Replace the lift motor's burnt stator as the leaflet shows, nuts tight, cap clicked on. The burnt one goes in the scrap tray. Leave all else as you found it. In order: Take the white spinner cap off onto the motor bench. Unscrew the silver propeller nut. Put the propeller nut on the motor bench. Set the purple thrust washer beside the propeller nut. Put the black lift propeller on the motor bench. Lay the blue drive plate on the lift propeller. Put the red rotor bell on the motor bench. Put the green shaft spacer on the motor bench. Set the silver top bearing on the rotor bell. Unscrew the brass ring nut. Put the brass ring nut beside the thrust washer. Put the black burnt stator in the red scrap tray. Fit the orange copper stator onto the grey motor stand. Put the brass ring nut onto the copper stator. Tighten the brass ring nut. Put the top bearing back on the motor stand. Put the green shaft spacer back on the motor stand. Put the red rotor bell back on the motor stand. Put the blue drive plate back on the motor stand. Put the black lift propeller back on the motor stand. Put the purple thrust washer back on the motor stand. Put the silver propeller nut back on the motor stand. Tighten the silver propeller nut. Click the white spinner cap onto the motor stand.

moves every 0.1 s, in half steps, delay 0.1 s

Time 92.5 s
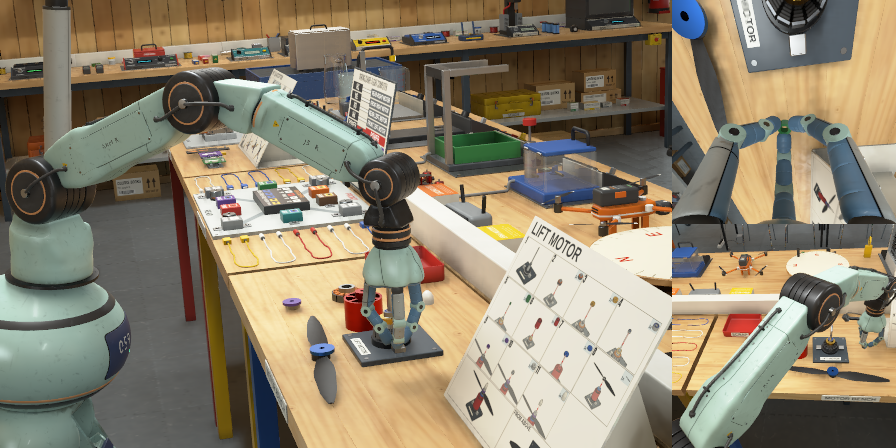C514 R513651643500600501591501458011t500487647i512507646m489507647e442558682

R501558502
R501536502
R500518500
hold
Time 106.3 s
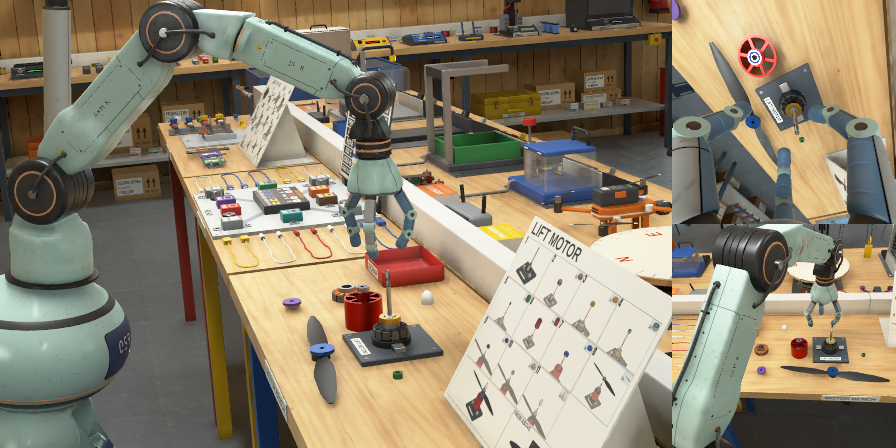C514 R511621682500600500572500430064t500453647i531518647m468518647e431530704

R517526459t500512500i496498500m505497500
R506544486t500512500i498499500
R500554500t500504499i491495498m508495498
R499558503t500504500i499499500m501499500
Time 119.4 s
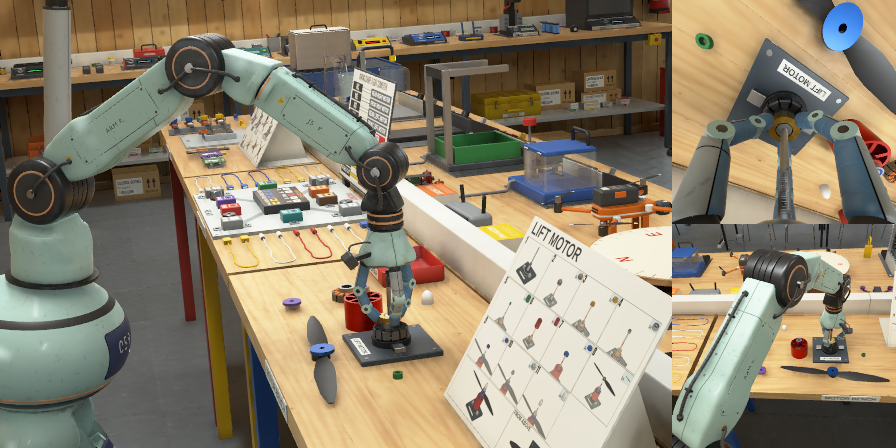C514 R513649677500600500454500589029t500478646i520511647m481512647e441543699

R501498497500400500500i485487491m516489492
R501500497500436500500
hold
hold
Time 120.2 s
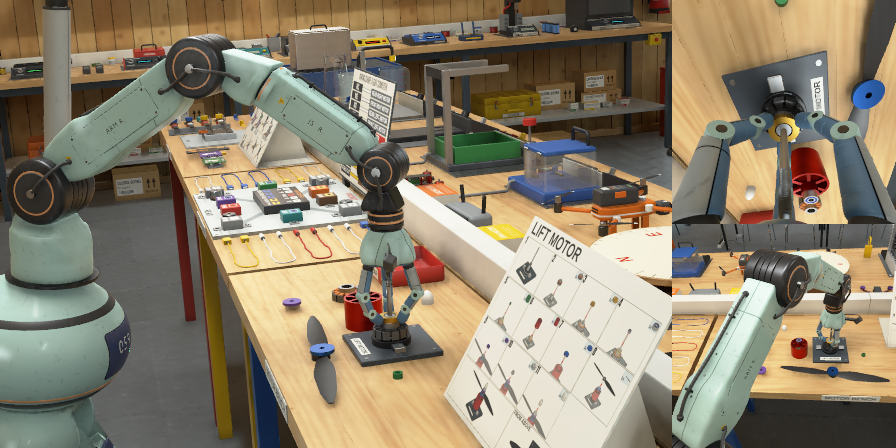C514 R513649677499600500413499550030t500478646i520512647m479512647e441543699

R502500499499516498500t500496500i504502500m497502500
R502500499500552500500t500495500i504502500m496501500
R500500500500590500500t500497500
R500500500498608501500i502501500
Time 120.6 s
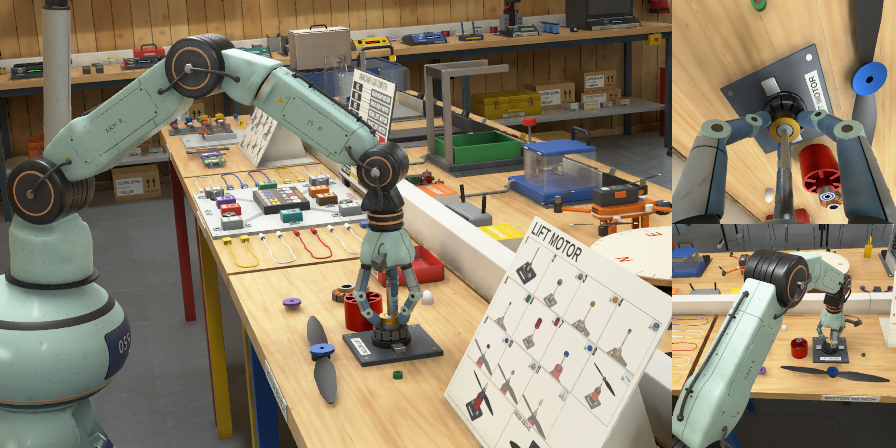C514 R513649677500600500431500572038t500473646i523514647m476514647e441543699

R498500501498608501500t500499500m499500499
R498500501500610500500m500500499
R500500500500610500500
R500500500500608500500
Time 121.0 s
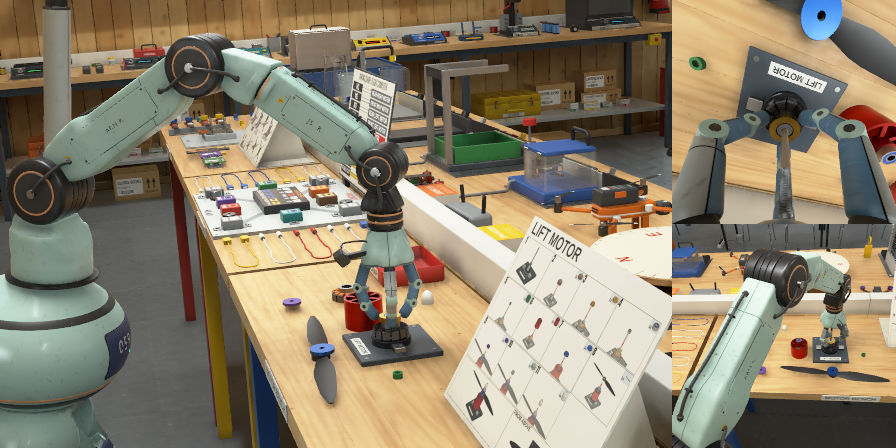C514 R512649677500600500516500599040t500472646i524514647m475514646e440543699

R500500500500610500500
R500500500498608501500
R499500503498608501500
R501500502499608498500
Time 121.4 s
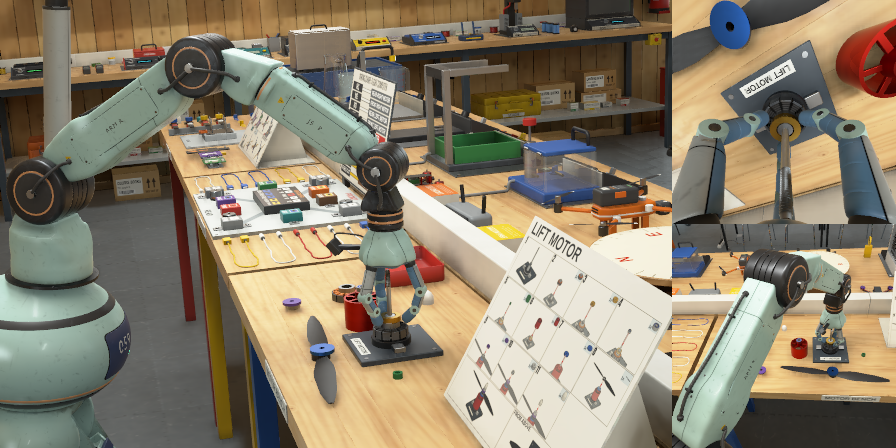C514 R512649677500600500578501563040t500472646i524514647m475514646e441543699

R500500500499608498500
R500500500500608500500
R500500500500610500500
R500500500500608500500
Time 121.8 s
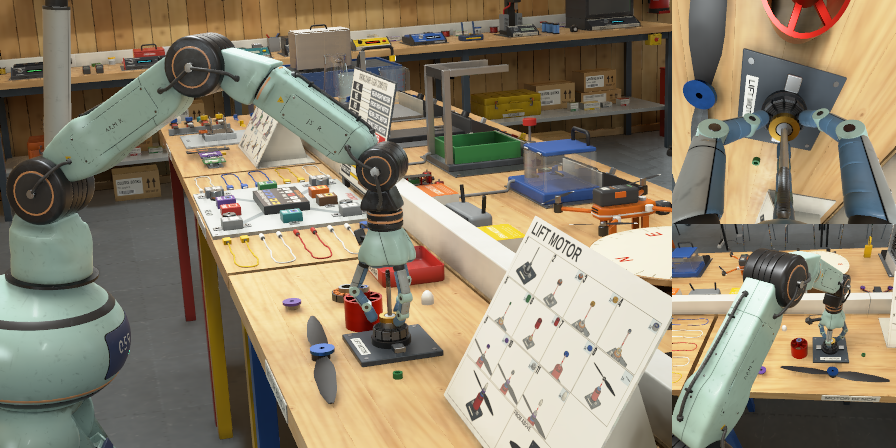C514 R513649677500600500597500476040t500472646i524514647m475514646e440543699

R500500500500610500500
R500500500500610500500
R501500502500610500500
R503500501497608499500
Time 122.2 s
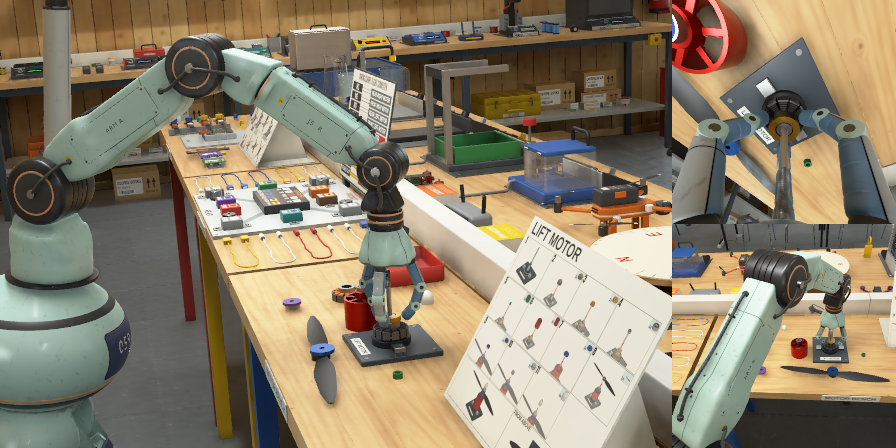C514 R513649677500600500547500412040t500472646i524514647m475514646e441543699

R502500499497608499500
R500500500500610500500
R499500498500610500500
R501500497500610500500
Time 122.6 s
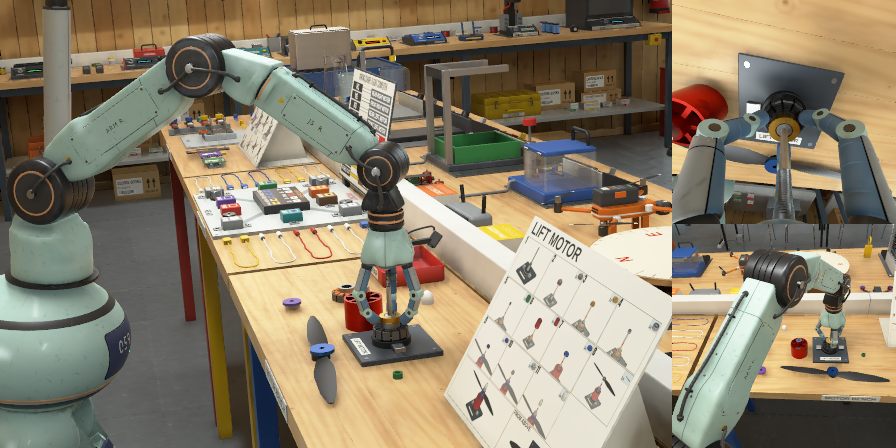C514 R513649677500600500466500406040t500472646i524514647m475514646e441543699

R502500499499608498500
R500500500497610499500
R500500500498608501500
R500500500500610500500
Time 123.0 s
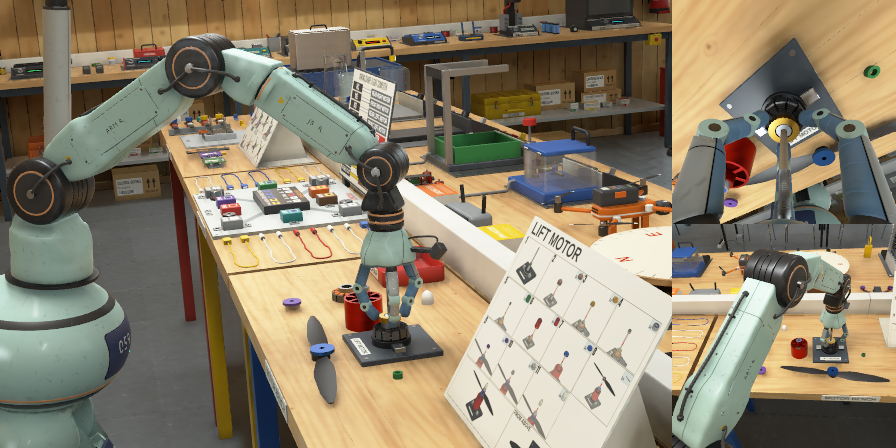C514 R513649677500600500408500460040t500472646i524514647m475514646e441543699

R500500500500604500500
R500500500500564500500
R500500500
hold
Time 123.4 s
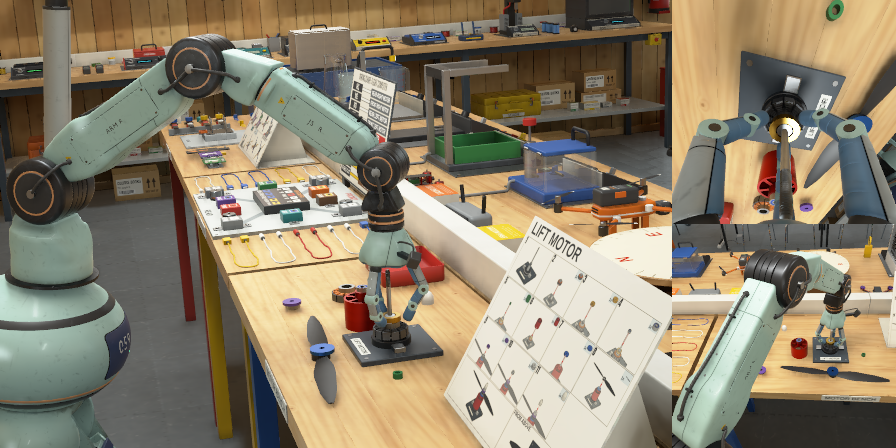C514 R513649677500600500400500509040t500472646i524514647m475514646e441543699

hold
R500500500500498500500t500504500i495497500m504498500
R500500500500496500500
R500500500500494500500t500504500m504498500
R500500500500494500500t500504500i495497500m504498500
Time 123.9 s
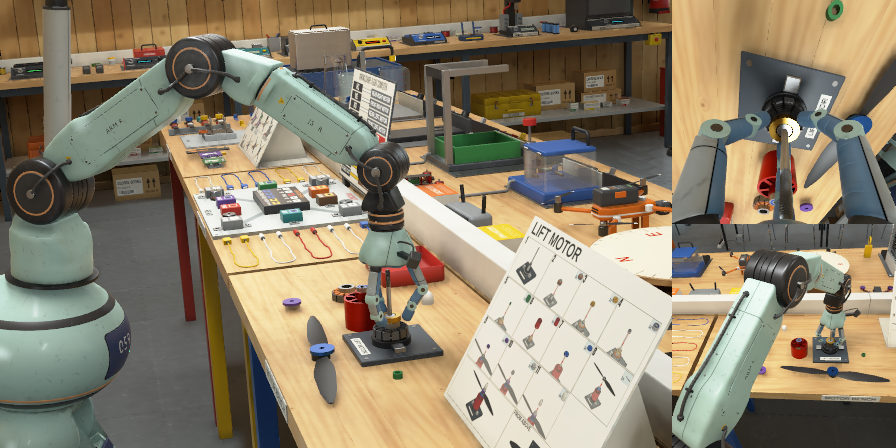C514 R513649677500600500400500507033t500475646i521512647m478513647e441543699

R500500500500494500500t500504500i499499500m500501500
R500500500500488500500t500501499i497498498m503499499
R500500500500452500500t500506497i490494495m509495496
R500500500500412500500t500511495i484491492m516491493
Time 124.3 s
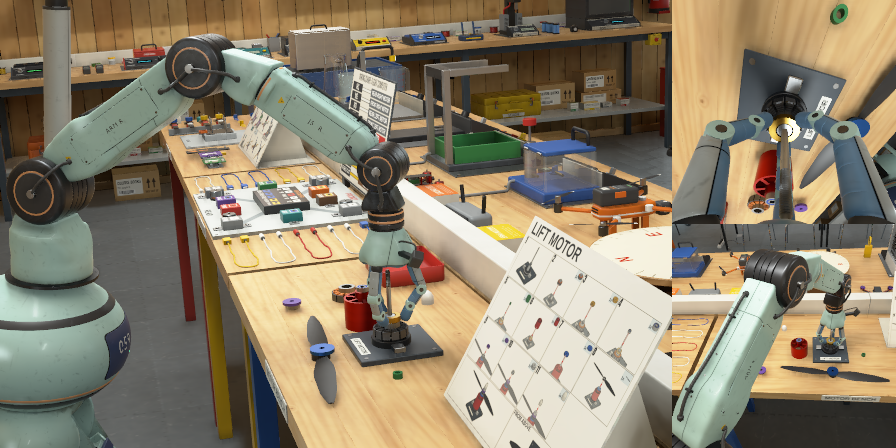C514 R513649677500600500400500496032t500477647i520512647m478512647e441543699

R500500500500394500500t500512495i483490491m518491491
R500500500500390500500m518493492
R500498500500390500500i485489492
R500498500500390500500
